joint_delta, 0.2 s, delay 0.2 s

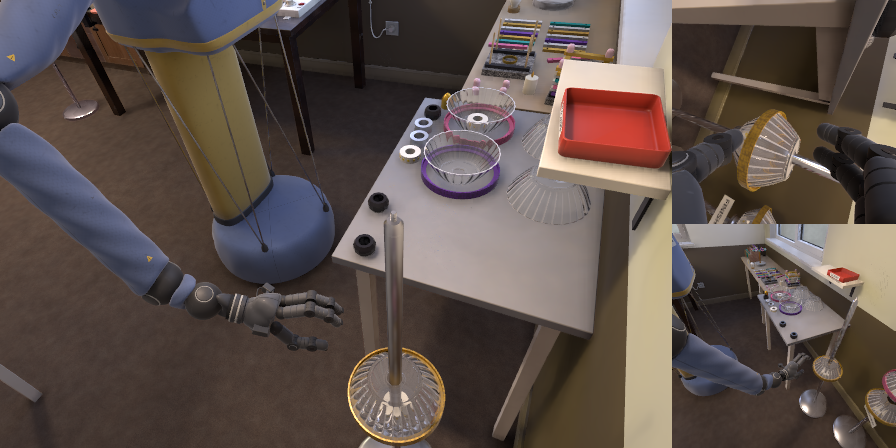R joints 58 71 -121 82 40 11 75, 744 -607 681, 84 40 -37, 28 27 92, 86, tips 0 -60 177, 15 48 178, -15 47 178. Torso joints 725. Base. Camera 1082 -972 1500, -42 56 -71, 85 51 -10

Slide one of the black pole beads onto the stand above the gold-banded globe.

R629544479545267596373483t500511500i500496500m500496500 B500500500
